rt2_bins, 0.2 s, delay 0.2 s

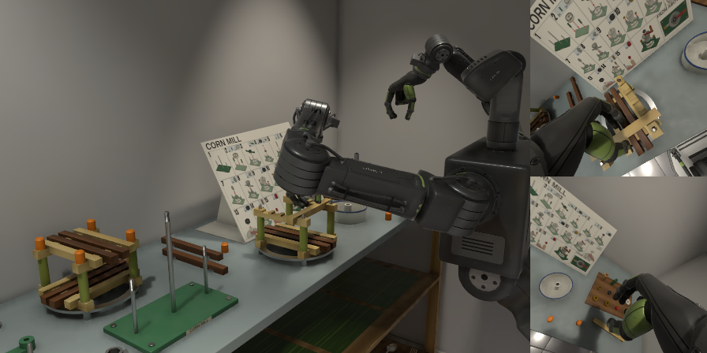R 383 -293 305, -1 0 -100, 99 -10 -1, 33, tips 15 23 125, 24 70 125, 6 70 125, -10 41 66, -21 39 59. L 423 152 143, -39 1 -92, -92 0 39, 29, tips 15 -25 125, 24 -69 126, 6 -68 125, -10 -40 61, -22 -40 55. Base. Camera -255 1211 545, 59 -76 -26, -79 -61 -2

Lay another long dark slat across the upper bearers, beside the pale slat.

0 128 128 128 128 128 128 168 128 128 128 128 128 128 128 128 128 128 128 128 128 128 128 127 128 130 128 128 128 180 128 127 128 128 128 128 128 128 128 128 128 129 128 128 129 128 128 128
